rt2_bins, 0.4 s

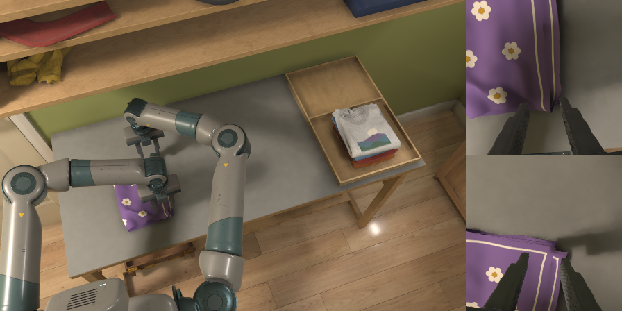R 698 -162 869, -1 4 -100, 2 -100 -4, 46. L 477 -166 869, 0 4 -100, 4 -100 -4, 45. Base. Camera -116 -239 2191, 47 -14 -87, -30 -95 -1

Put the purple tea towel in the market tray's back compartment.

0 127 176 128 122 126 128 160 126 172 128 122 127 139 165 128 128 128
